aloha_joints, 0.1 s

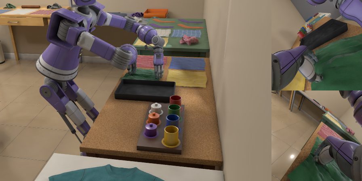R joints 94 13 -102 109 53 -45 16, 312 156 815, 0 2 -100, 1 100 2, 0, tips 16 46 122, 22 57 125, 4 54 124, -12 52 122. L joints 88 51 -81 92 104 -49 -54, 492 137 823, 0 -5 -100, -17 99 -5, 48, tips 15 -15 124, 21 -78 125, 4 -78 125, -12 -78 121. Torso joints 425. Base. Camera 669 -1558 1541, -17 88 -44, 98 17 -2
[1.533, 0.884, -1.415, 1.599, 1.807, -0.858, -0.944, 0.50, 0.015, -0.015, 0.124, 0.021, -0.078, 0.125, 0.004, -0.078, 0.125, -0.012, -0.078, 0.121, 1.634, 0.232, -1.782, 1.905, 0.926, -0.780, 0.274, 0.00, 0.016, 0.046, 0.122, 0.022, 0.057, 0.125, 0.004, 0.054, 0.124, -0.012, 0.052, 0.122, 0.425, 0.000, 0.000, 0.000]

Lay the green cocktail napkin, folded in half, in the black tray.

[1.534, 0.882, -1.416, 1.601, 1.803, -0.856, -0.938, 0.50, 0.015, -0.016, 0.124, 0.021, -0.078, 0.125, 0.004, -0.078, 0.125, -0.013, -0.079, 0.121, 1.631, 0.231, -1.785, 1.902, 0.924, -0.780, 0.274, 0.00, 0.018, 0.067, 0.111, 0.020, 0.039, 0.118, 0.005, 0.049, 0.121, -0.012, 0.052, 0.122, 0.424, 0.000, 0.000, 0.000]
